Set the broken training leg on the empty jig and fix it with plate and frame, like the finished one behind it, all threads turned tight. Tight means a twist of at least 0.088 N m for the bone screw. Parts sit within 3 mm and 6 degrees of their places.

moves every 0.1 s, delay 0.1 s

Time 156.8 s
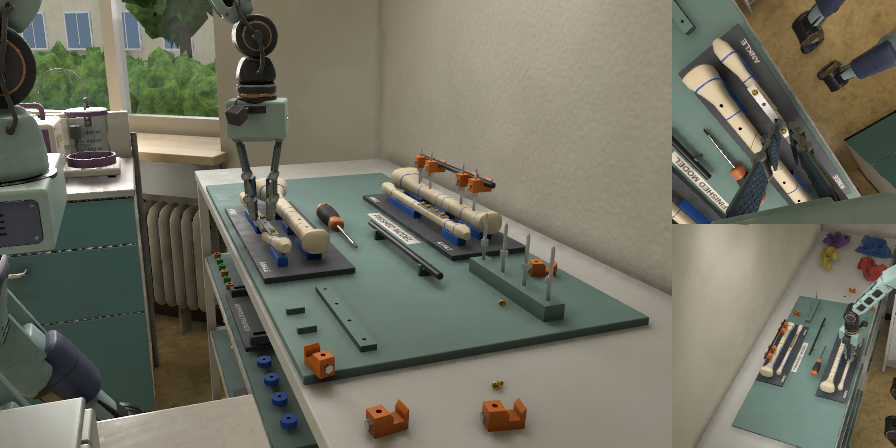C517 R470569496501600500400501490016e418430479

R500500500500441500500
R500500500500441500500
R501500500500442500500
R500500500500441500500
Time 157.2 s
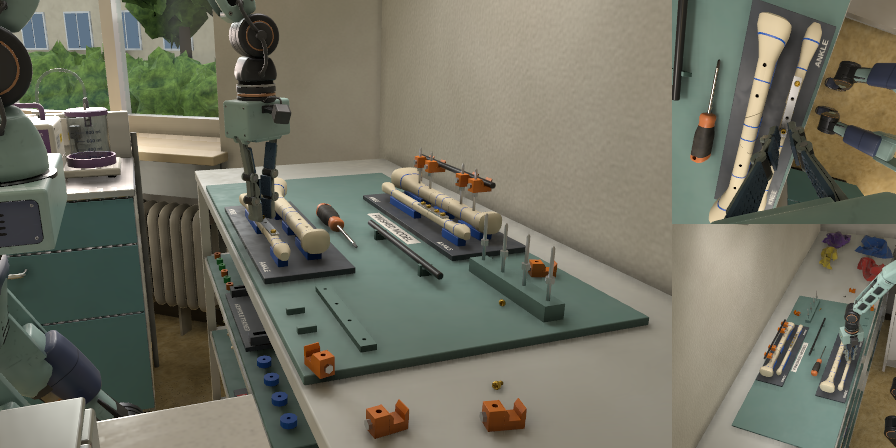C517 R470569496501600500445501417016e421429473

R500500500500441500500
R500500500500441500500
R501500500500442500500
R500500500499440500500
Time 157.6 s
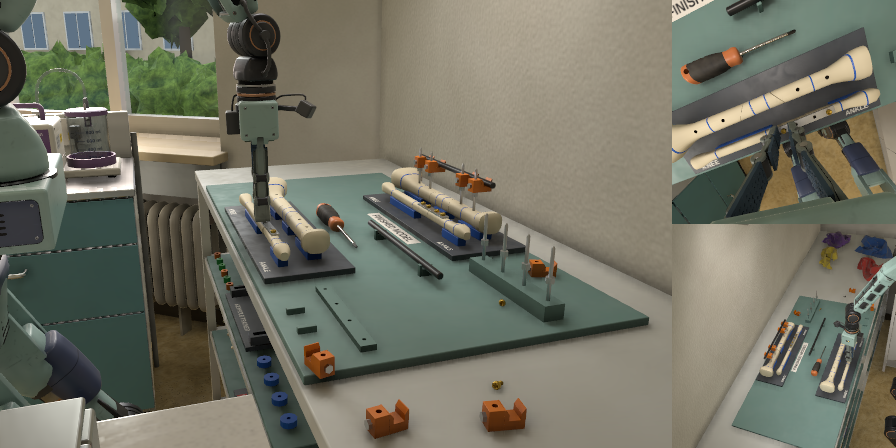C517 R470569496501600501531500405016e424429467

R500500500499441500500
R500500500500441500500
R500500500500441501500
R500500500500440500500e511503483
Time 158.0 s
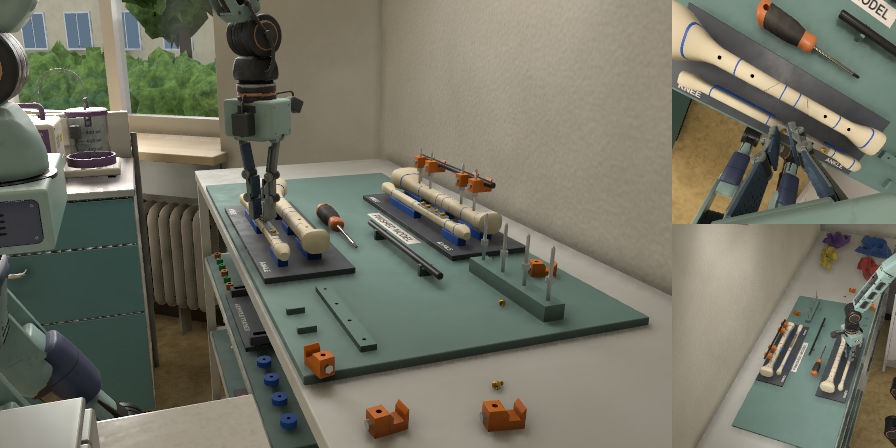C517 R470569496501600501593499464016e428429462

R500500500500442500500
R500500499500441500500
R500500500500441500500
R500500500500442500500
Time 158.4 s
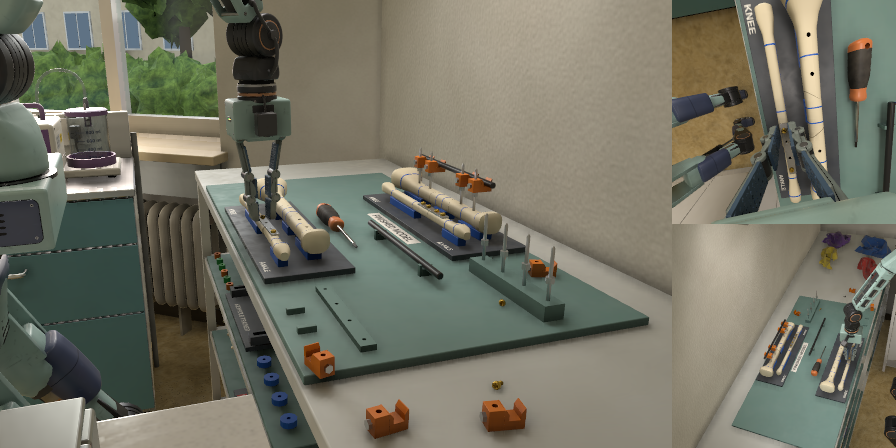C517 R470569496501600501586499550016e432430455

R500500500500441500500
R500500500500442500500
R500500500500441500500
R500500500500445500492
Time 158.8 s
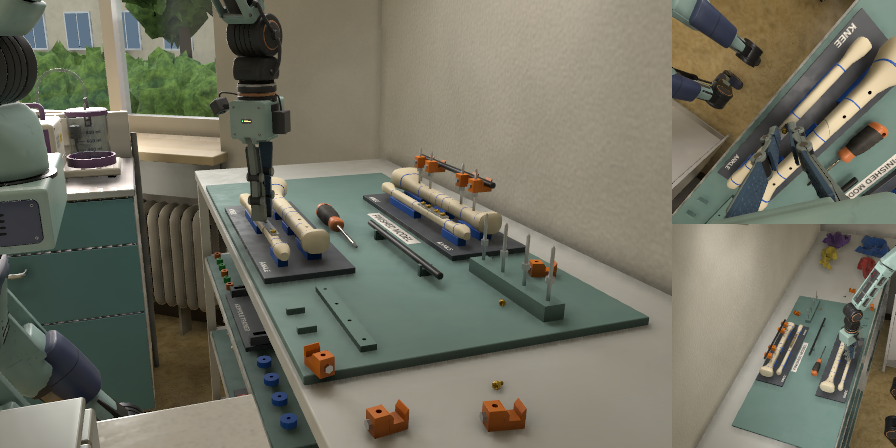C517 R470569496500600501515499599016e437432448

R500500500500465500500
hold
R500500500
R500500500500504500500
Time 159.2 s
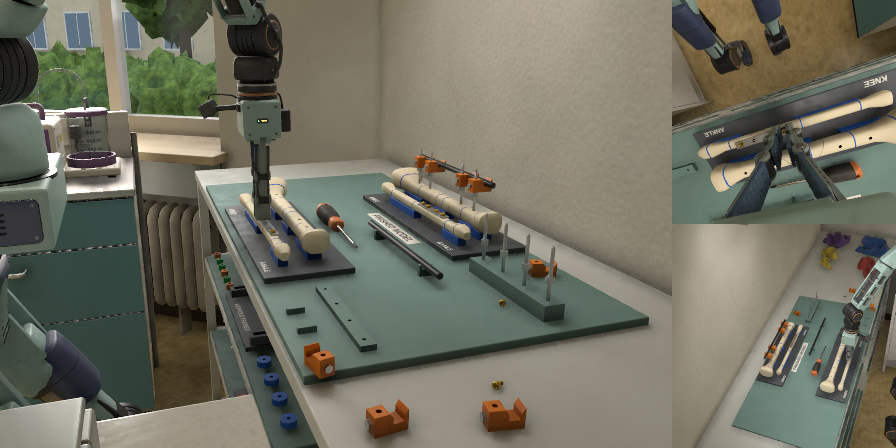C517 R470569496500600501473500596008e440435443

R500500500500525500500
R500500500500547500500
R500500500500558500500
R500500500500559500500
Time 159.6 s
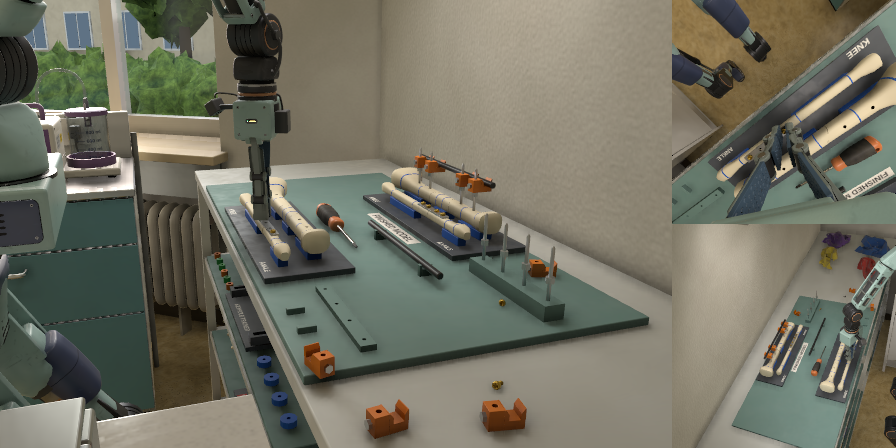C517 R470569496500600501521499598008e438433446

R500500500500559500500
R500501500500560500500
R500500500500558500500
R500500500499558500500
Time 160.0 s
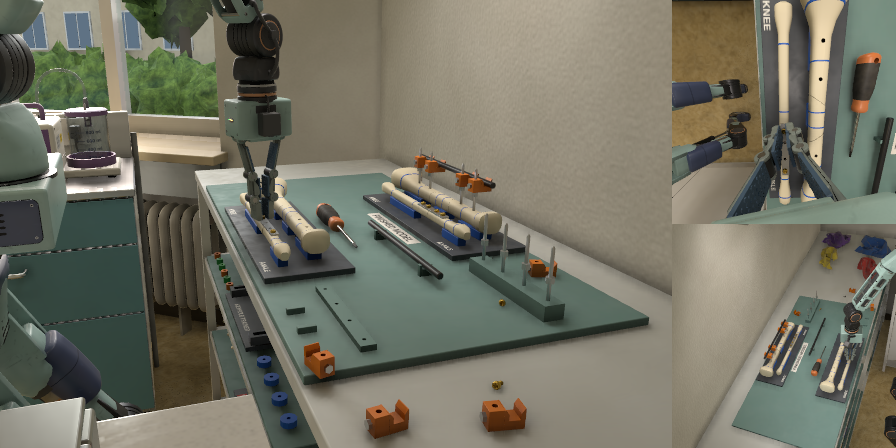C517 R470569496501600501589499545008e433430454

R500500500499559500500
R500501500500559500500
R500501500500559500500
R500500500500559500500
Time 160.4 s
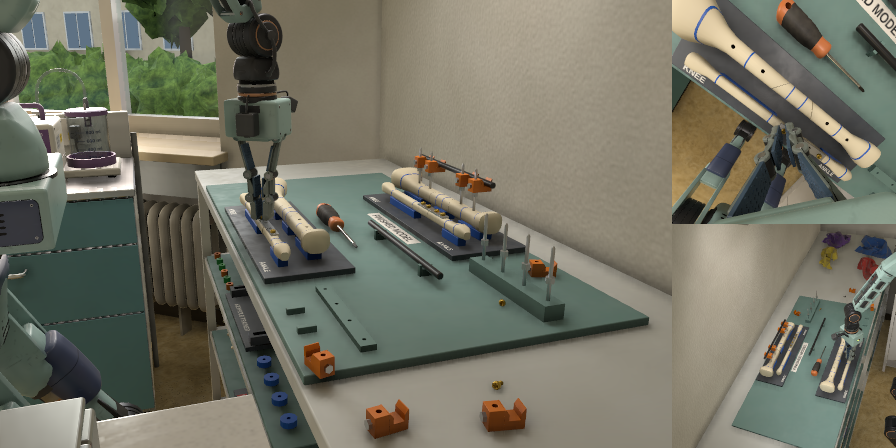C517 R470569496501600501591500458008e429429460

R500500500500558500500
R500501500500558500500
R500501500500559500500
R500500500500558500500
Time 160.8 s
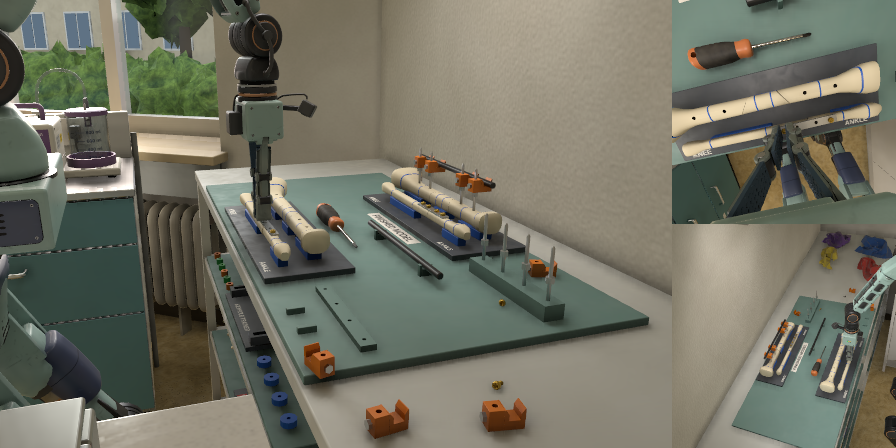C517 R470569496500600500524500403008e426429466

R500500500500558500500
R500501500500559500500
R500501500500559500500
R500501500500559500500
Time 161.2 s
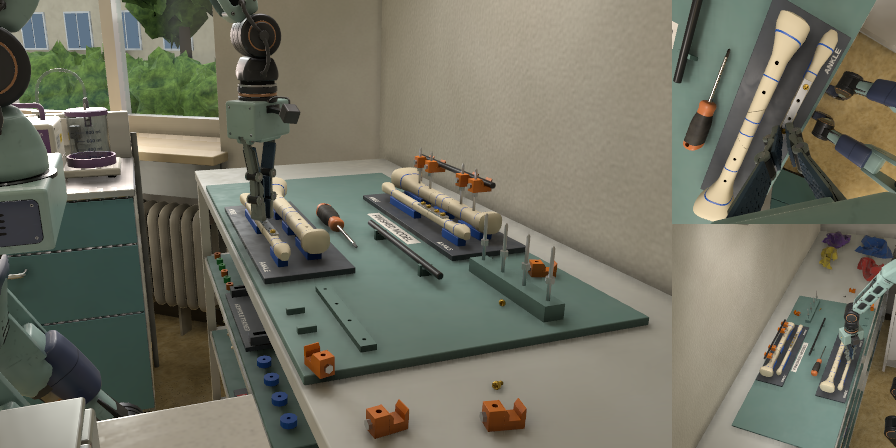C517 R470569496500600501440501420008e422429472

R500501500500559500500
R499500500500559500500
R499500500500558500500
R500501500500559500500
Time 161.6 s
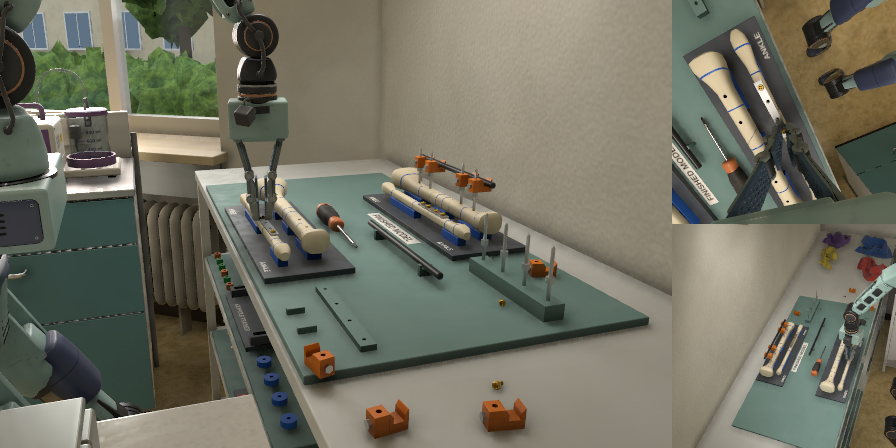C517 R470569496500600501400500497008e419430477

R500501500499558500500
R500501500499554500500e493504512
R500501500500534500500
R500500500500512500500
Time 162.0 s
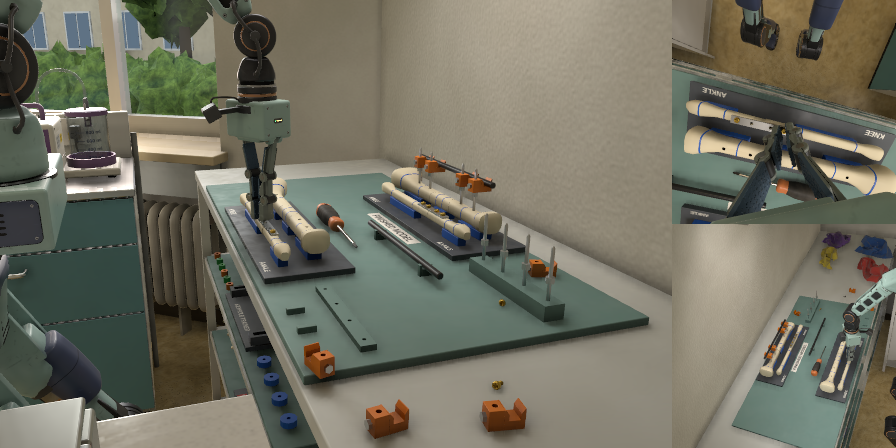C517 R470569496500600501430500571008e415431483

hold
hold
R500500500500500500508
hold
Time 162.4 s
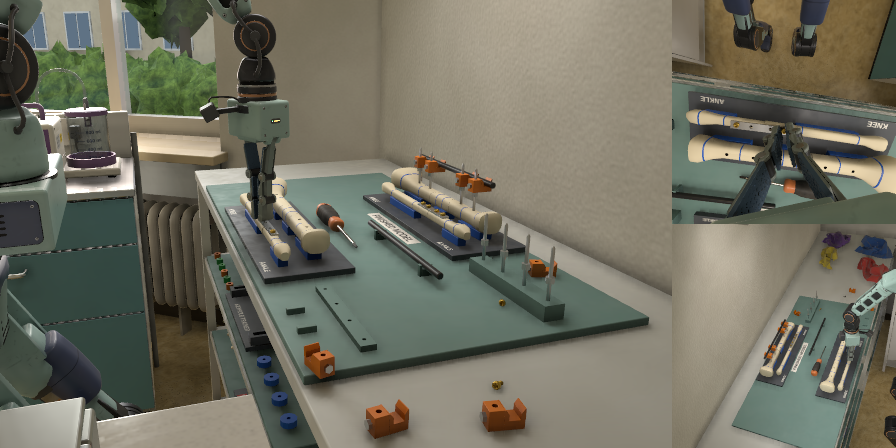C517 R470569496500600500433500574008e415431484

hold
hold
R500501500500495500500
R500500500500475500500
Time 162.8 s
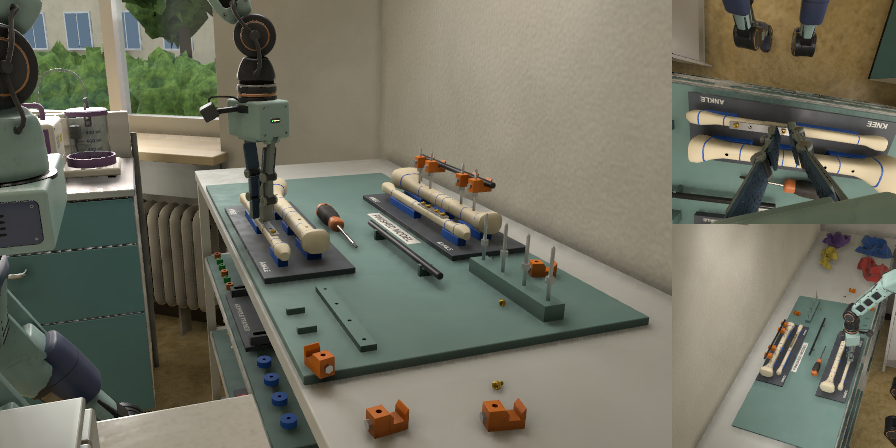C517 R470569496500600500432500573016e415431484

R500500500500453500500
R501500499500443500500
R501500500500441500500
R500500500500441500500
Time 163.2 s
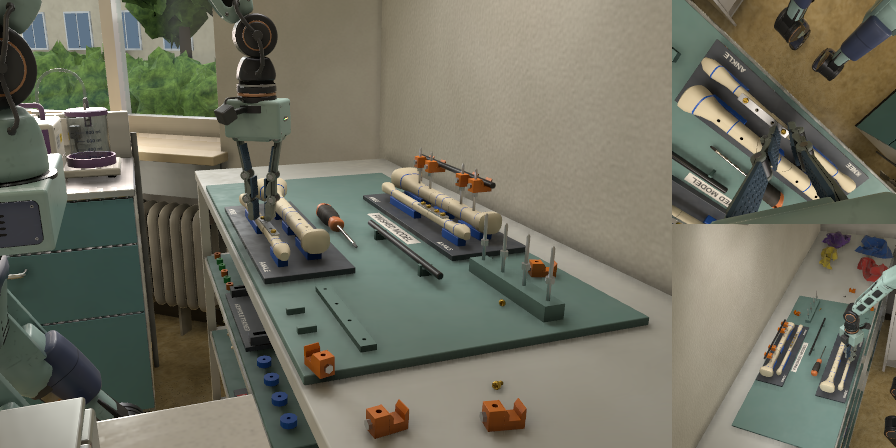C517 R470569496500600500401500513016e417430480

R500500500500441500500
R500500500500440500500
R500500500500442500500
R500500500500442501500
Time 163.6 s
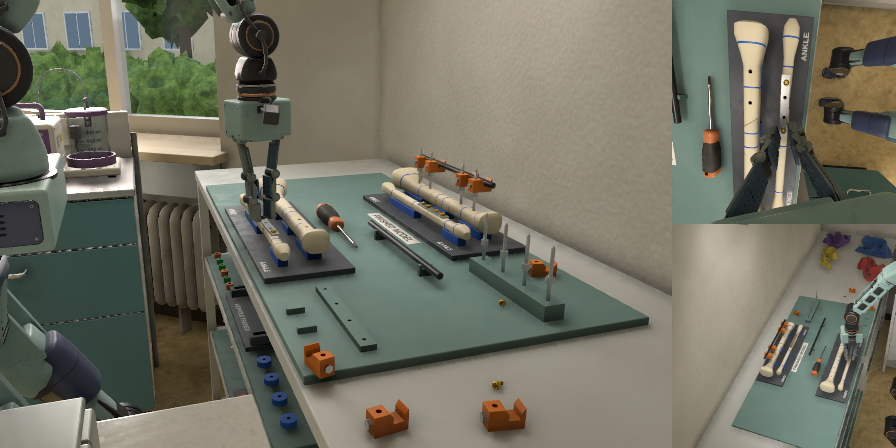C517 R470569496501600500428501431016e421429474

R500500500500441501500
R501500500500440500500
R500500500500442500500
R500500500500441500500
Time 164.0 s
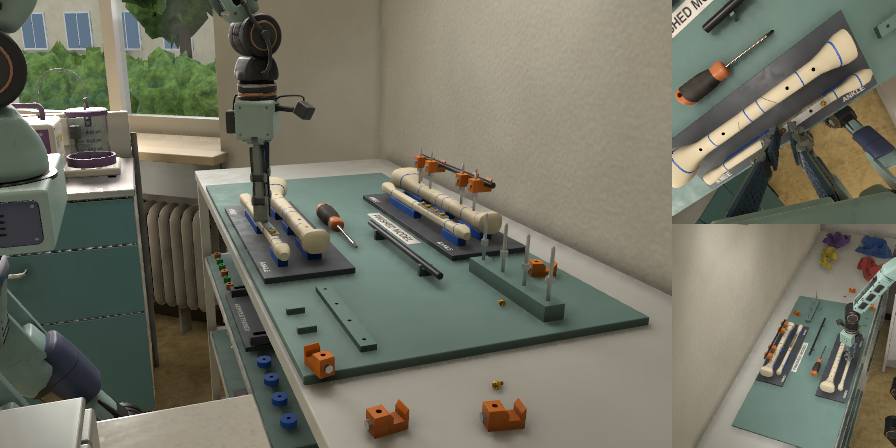C517 R470569496501600500509500400016e424429468

R500501500500446500484
R500501500500466500500
R500500501500488500500
hold
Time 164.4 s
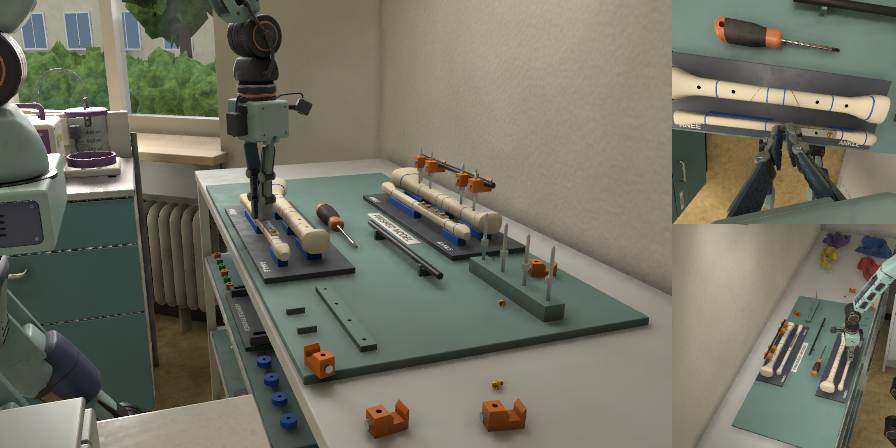C517 R470569496501600500566500425008e427429464

R500500500
hold
hold
hold
R500500500500524500500
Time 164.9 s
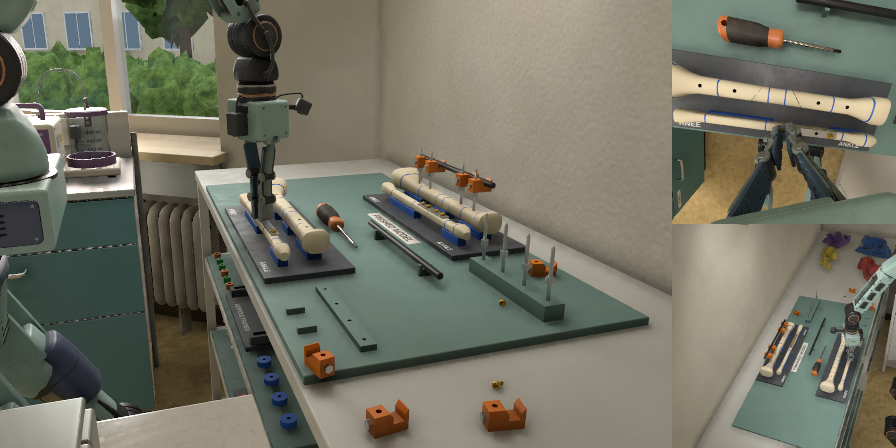C517 R470569496501600500567500425007e427429464

R500500500500547500500
R500499500500555500500
R500499500500556500500
R500500500500556500500
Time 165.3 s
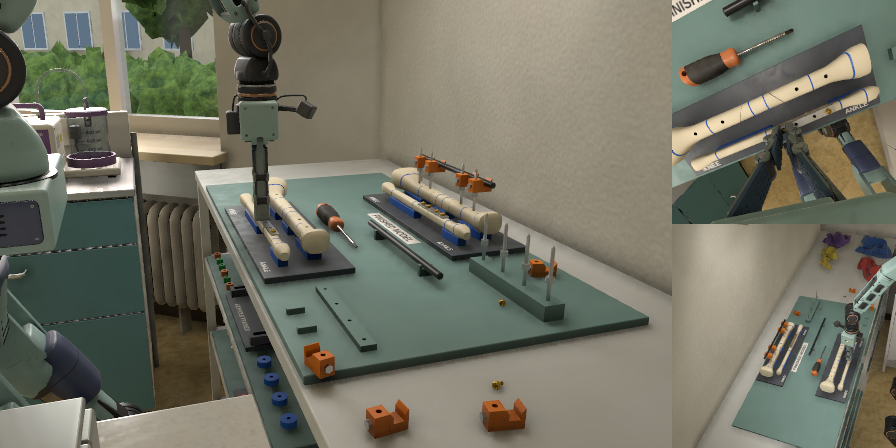C517 R470569496500600500506500400007e425429467

R500500500500556500500
R500500499500556500500
R500500499500553500500
R500500499500542500500
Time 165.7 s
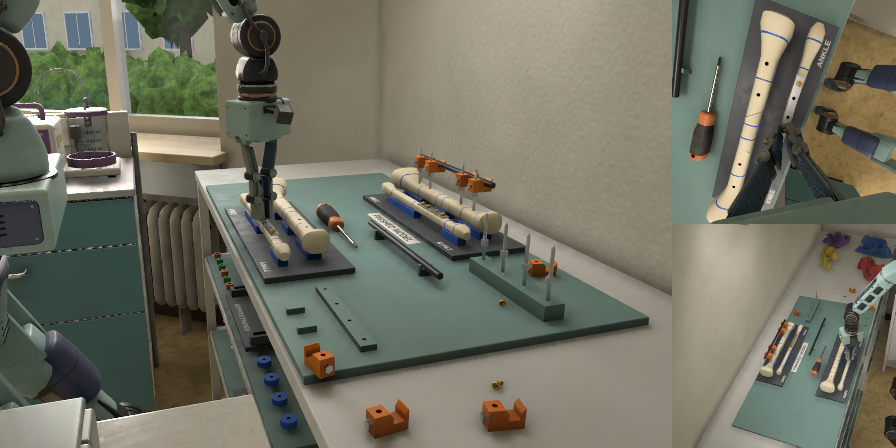C517 R470569496500600501430501429007e422429472

R500500499500528500500
R500500499500517500500
R500500499499511500500
R500500499499508500500
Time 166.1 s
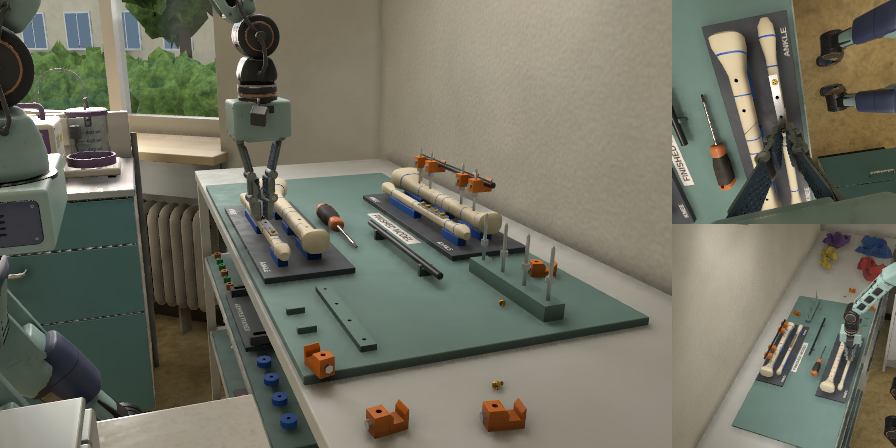C517 R470569496500600501408501461007e420429475

R500500499500507500500
R500500499500507500500
R500500499500508500500
R500500499500513500500
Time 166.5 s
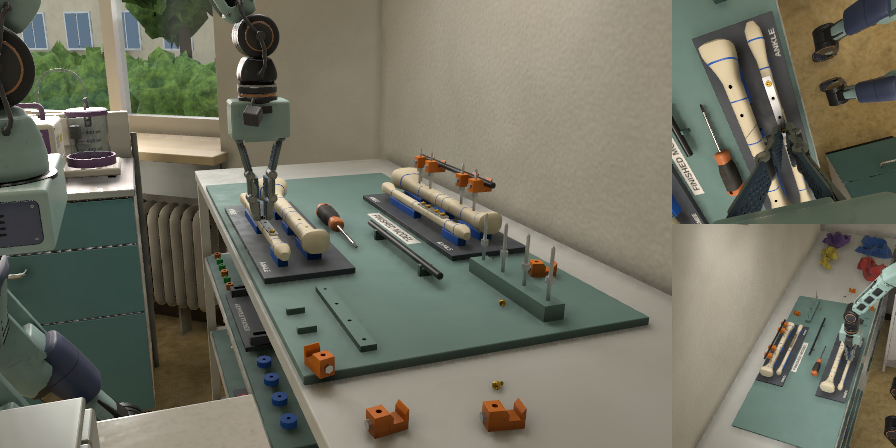C517 R470569497500600501404500472007e419430476

R500500499500518500500
R500500499499515500500
R500500499499510500500
R500500500500497500500
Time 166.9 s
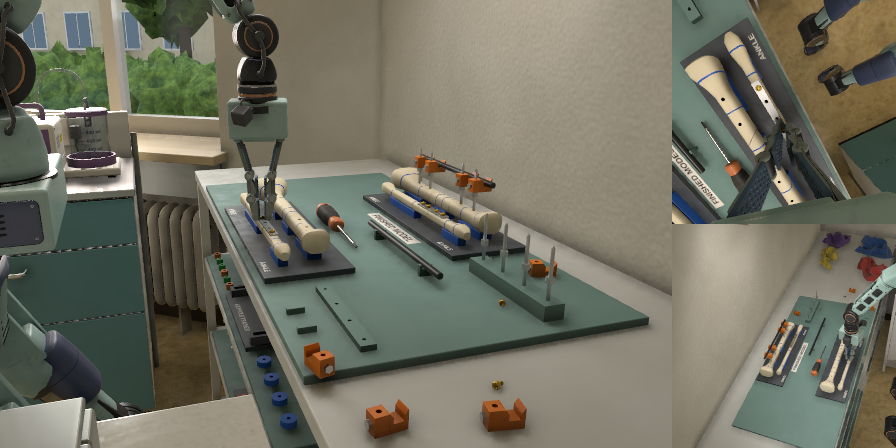C517 R470569497500600501400500493007e419430478

hold
hold
hold
hold
R500500500500500500510
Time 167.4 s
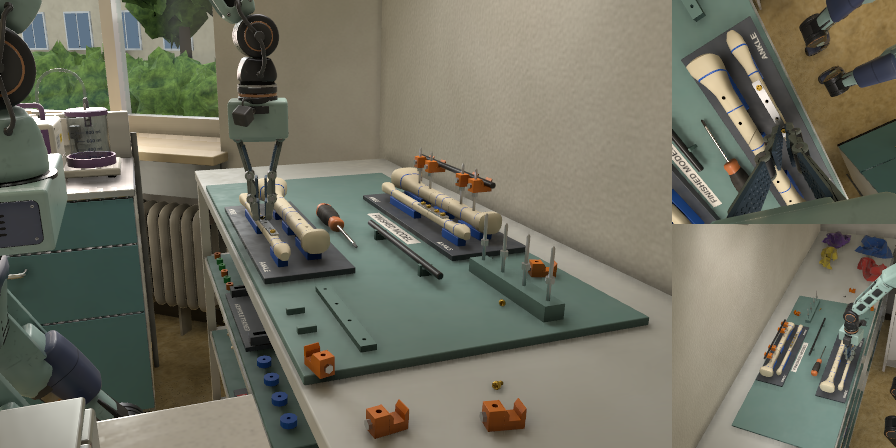C517 R470569497500600501401500489007e419430477

R500500500500500500508
hold
hold
hold
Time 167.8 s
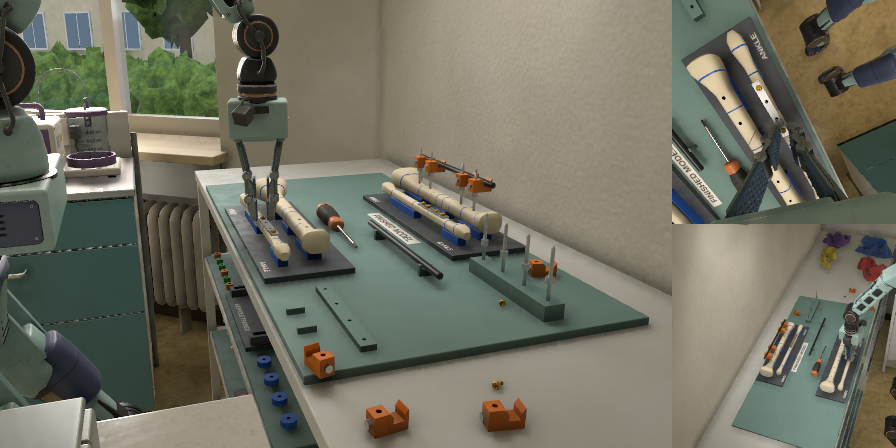C517 R470569496500600501401500490016e419430477

hold
R500492499500496500508
R501484497500489500500
R502484494500474500500
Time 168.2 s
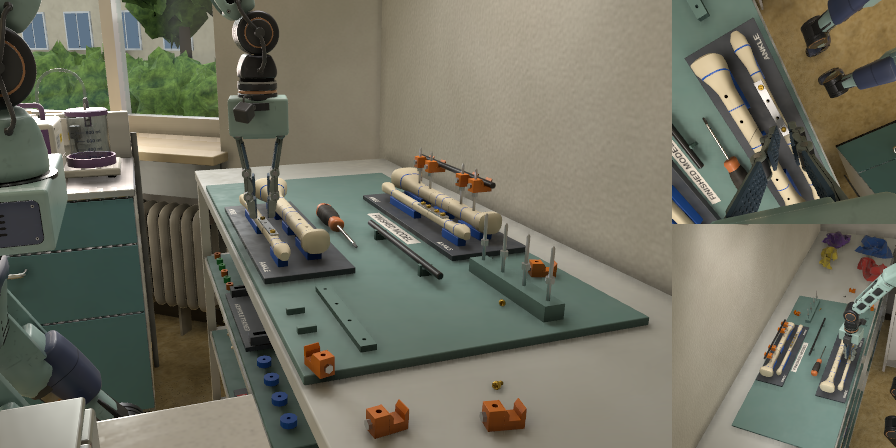C517 R470567496500600501401500485021e418429477

R502490492500459500500
R503494491500451500500
R503496491500449500500
R503498492500448500500
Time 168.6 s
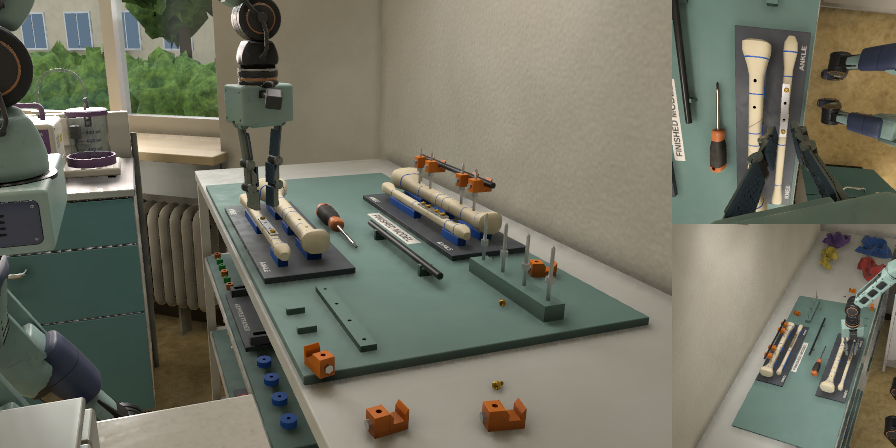C517 R471562493500600501428501431023e417427470

R502498493500448500500
R502498494500449500500
R502499494500449500500
R502499494500449500500
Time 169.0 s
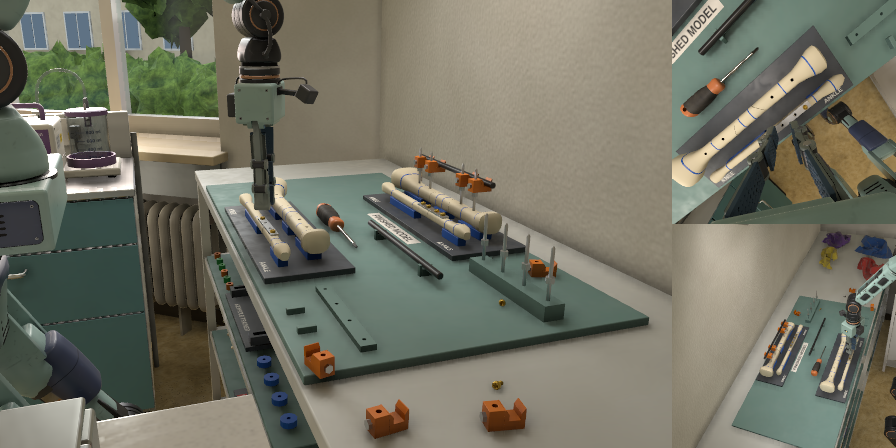C517 R472562490500600501499501400023e419426464

R502499493500449500500
R501499493500449500500
R501500494500448500500
R502500494500448500500
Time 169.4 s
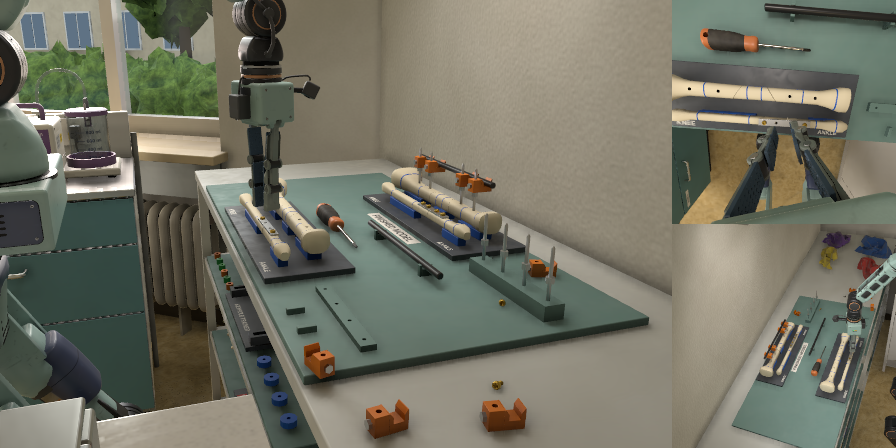C517 R473561487500600501569501428023e421426460

R502499494499448500500
R502499494500448499500
R502499494500448499500
R502500493500449500500
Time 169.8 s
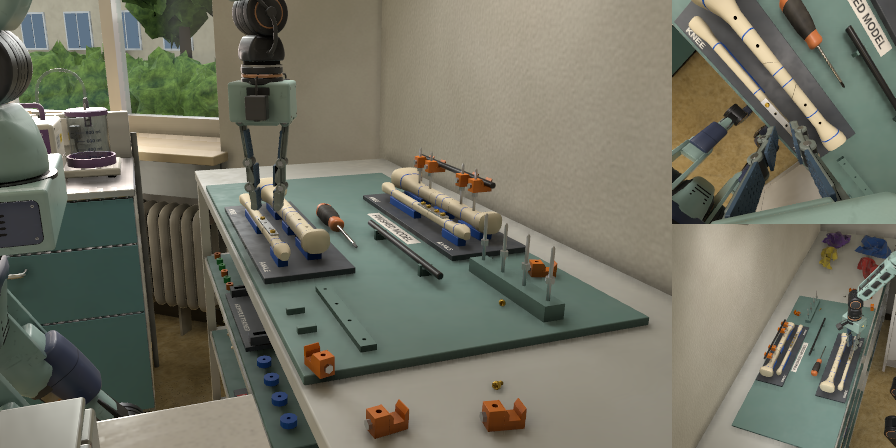C517 R474561484501600501600499498023e422425455

R502500493500449500500
R503500492500448500500
R502501492499449500500
R503502492500452500500
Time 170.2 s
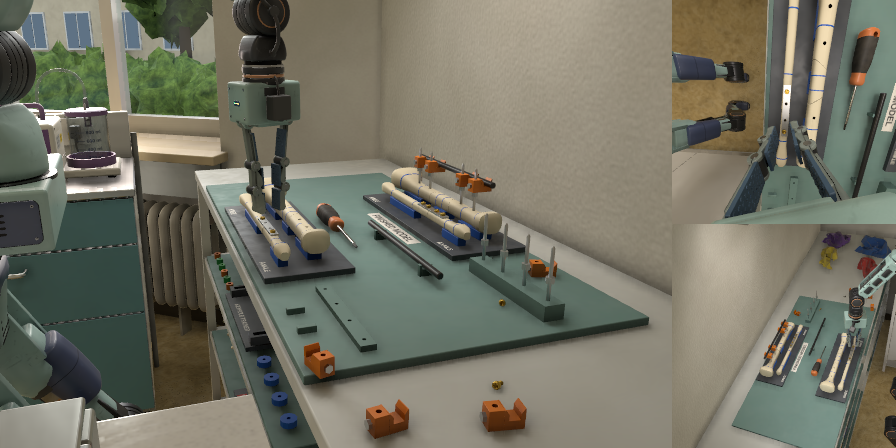C517 R475561481501600500572499569023e424426450

R502502492500457500500
R502504493500468500500
R501505496500479500500
R501504498500489500500
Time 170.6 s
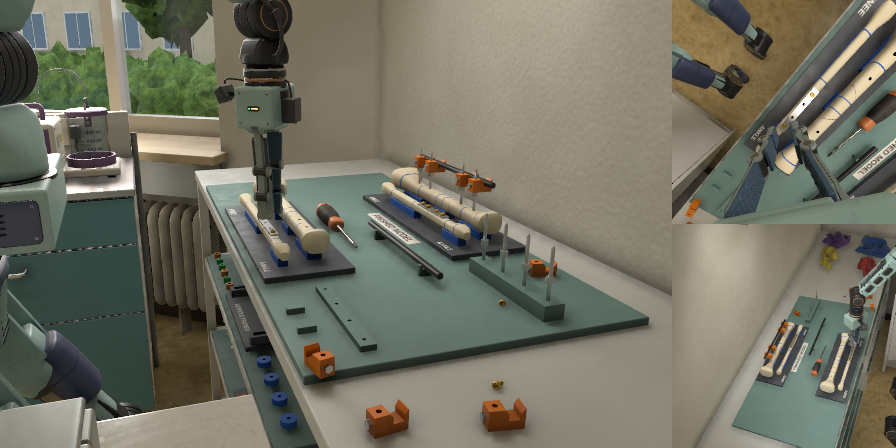C517 R476562478501600501524499597023e426427445

hold
hold
hold
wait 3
R500505500500500500492
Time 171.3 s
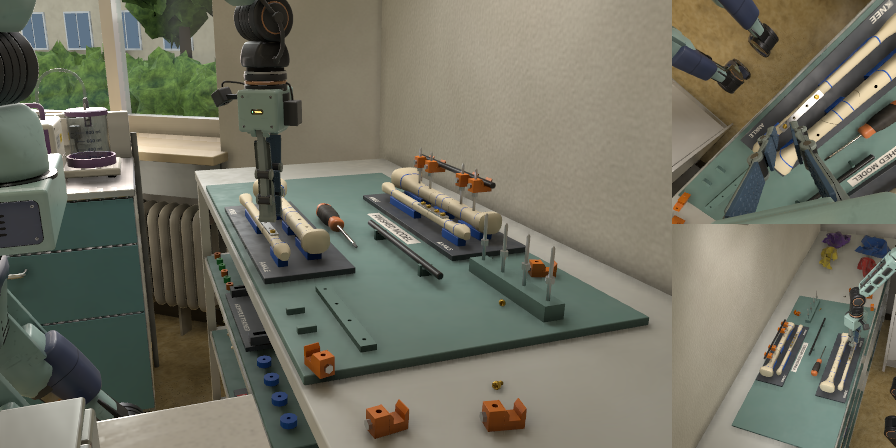C517 R476563477501600501518499598023e427427444

R500511500
R501512500
R501509500
R500505500
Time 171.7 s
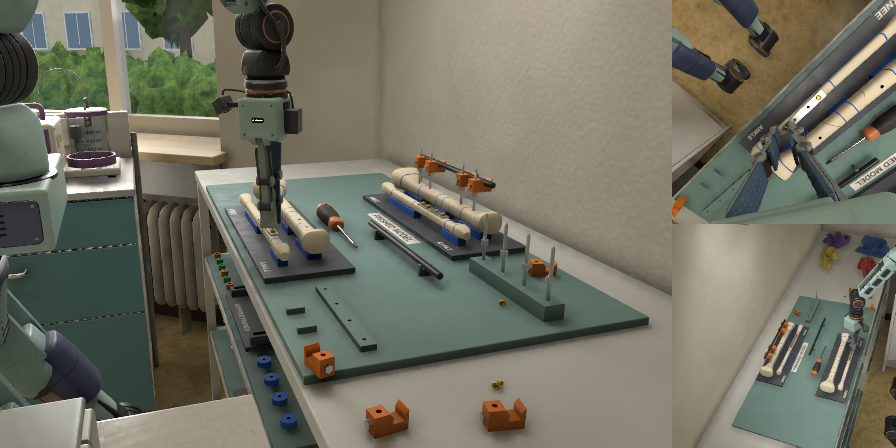C517 R476566477500600500518499598015e430429445

R500502500500500499492
hold
hold
hold
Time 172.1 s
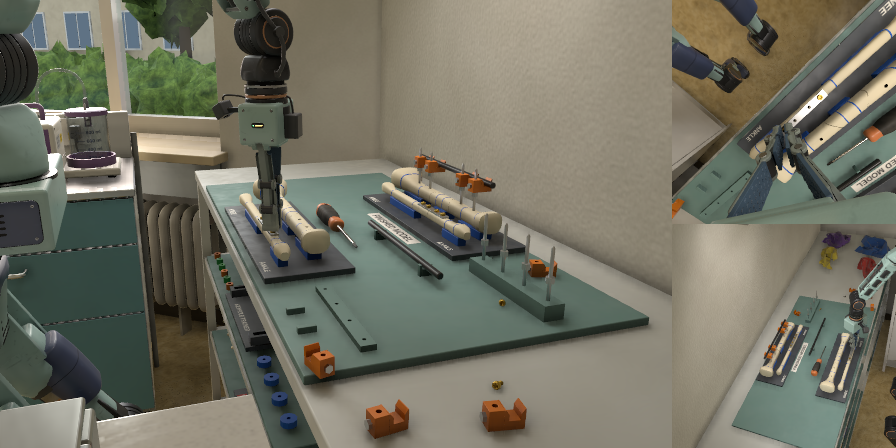C517 R476568477501600500518499598005e431429445

R500500500500504500500
R500500500500525500500
R500500500500547501500
R500500501500557500500
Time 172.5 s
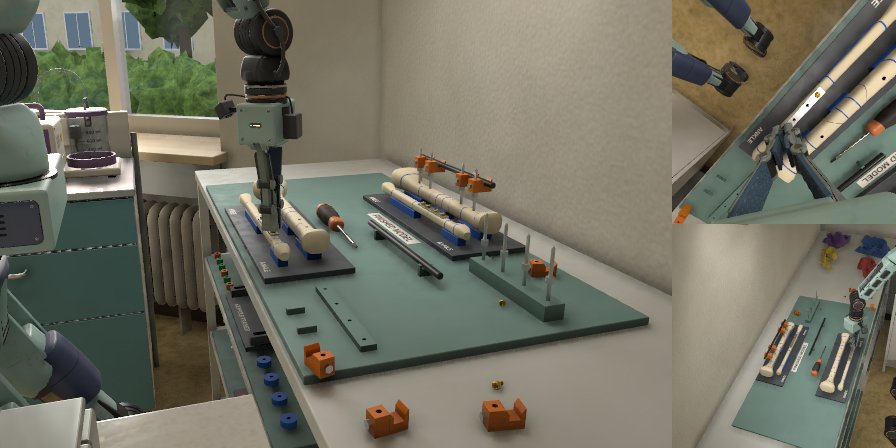C517 R476568477501600500534499594005e430429446

R500500500500560500500
R499500500500560500500
R500500500500558500500
R500500500500558500500
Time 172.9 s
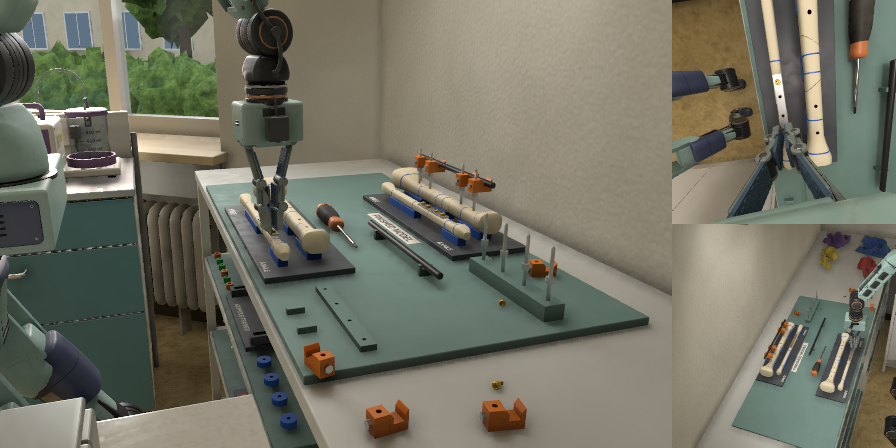C517 R476568477501600500594499533005e428428452

R500500500500559500500
R500500500500559500500
R500500500500558500500
R500500500500559500500
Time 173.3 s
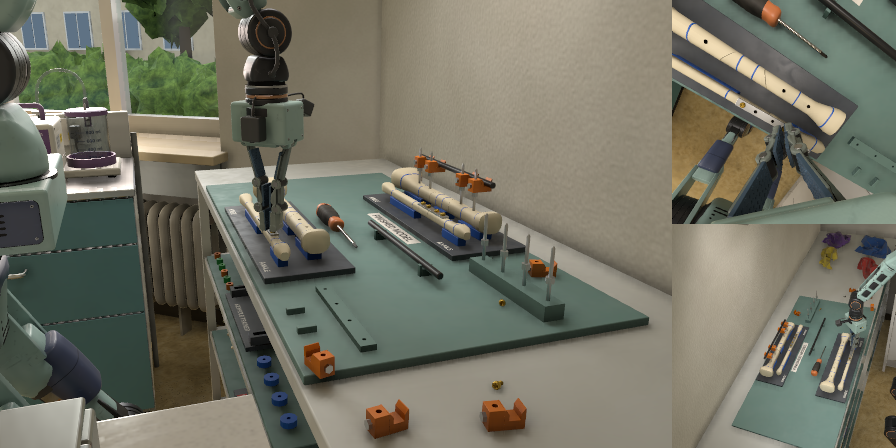C517 R476568477500600500586500448005e426428458

R500500500500558500500
R500500500500558500500
R500501500500559500500
R500501500500559500500
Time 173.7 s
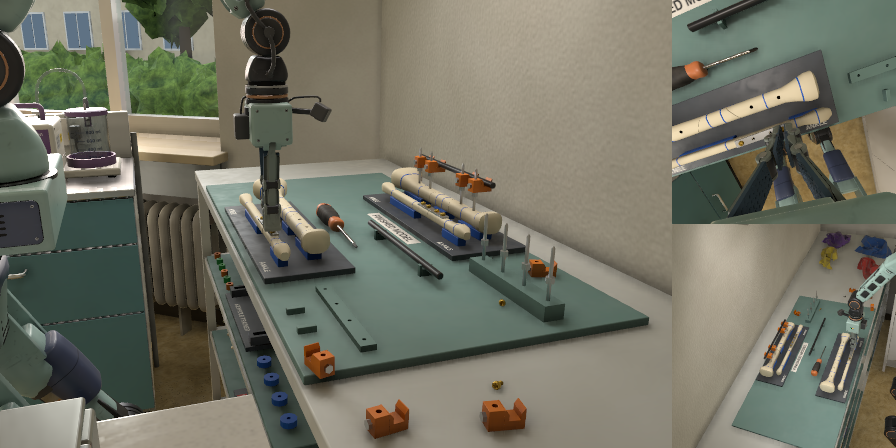C517 R476568477500600500514500401005e424428463

R500500500500559500500
R500500500500559500500
R500500500500559500500
R500500500500558500500
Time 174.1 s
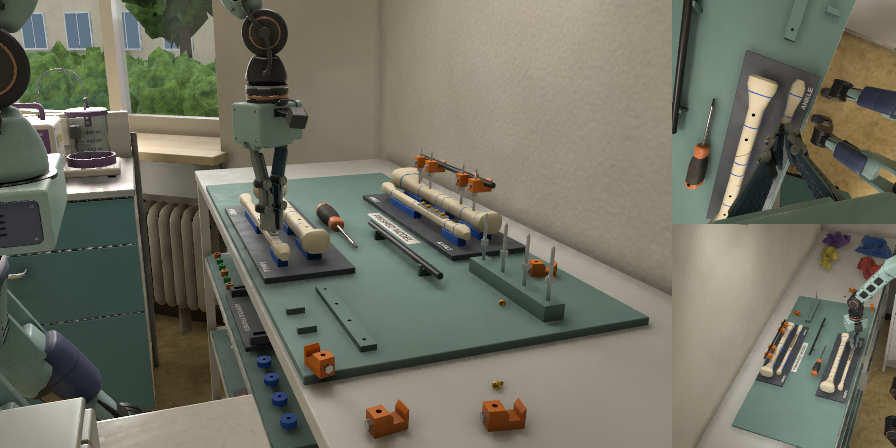C517 R476568477500600501431501428005e423429469

R500500500500559500500
R500501500500560500500
R500501500500558500500e493505520
R499500500500558500500
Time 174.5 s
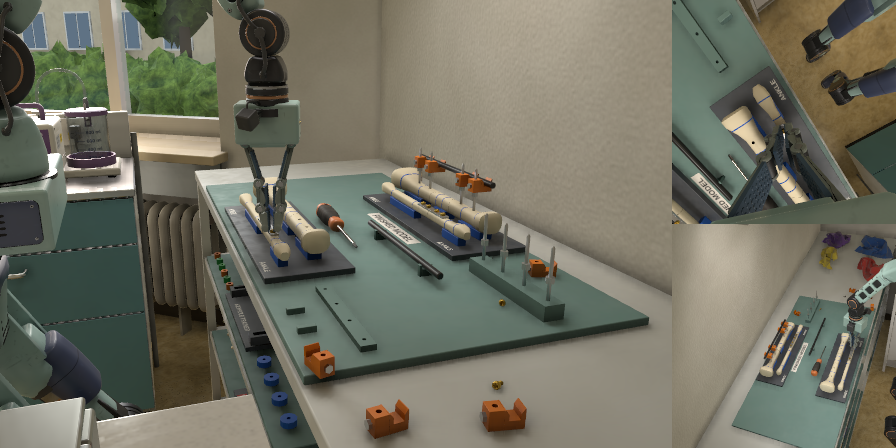C517 R476568477500600501400500509005e420430476

R499500500500558500500
R500500500500560500500
R500501500500554500500
R501500500500533500500
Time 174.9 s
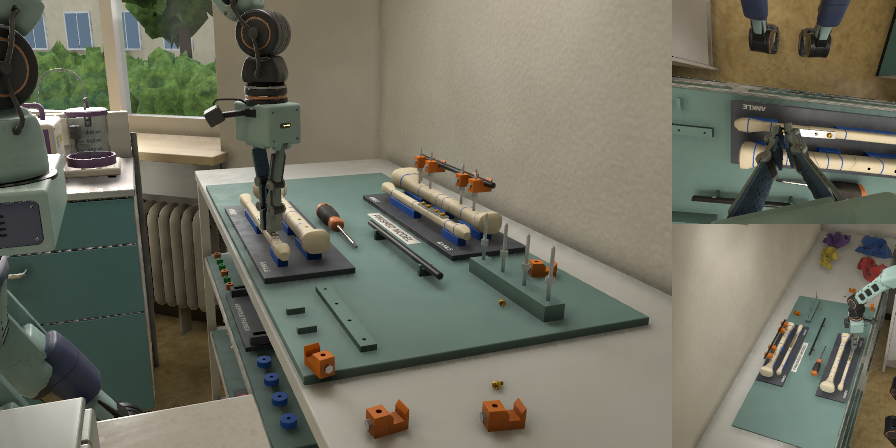C517 R476568477501600501445499583005e417433485

R500500500500512500500
hold
hold
R500500500499499500515
